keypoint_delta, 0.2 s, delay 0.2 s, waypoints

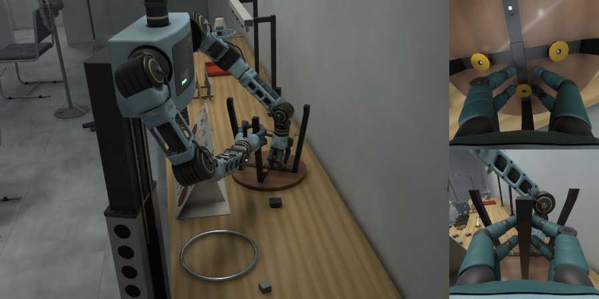R 69 775 1642, 36 0 93, 93 0 -36, 15, tips 19 -15 130, 19 16 130, -19 16 130, -19 -15 130. L 160 980 1767, -8 100 4, 49 0 87, 23, tips 19 20 131, 19 -19 131, -19 -21 131, -19 21 131. Base. Camera 1025, -2 46 89, 100 5 0

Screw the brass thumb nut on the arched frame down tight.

R499501499514500495487500505t500507498i500483493m500483493r500516493 L499500494462500467542500485t500498500i500502500m500501500r500499500 B500500501
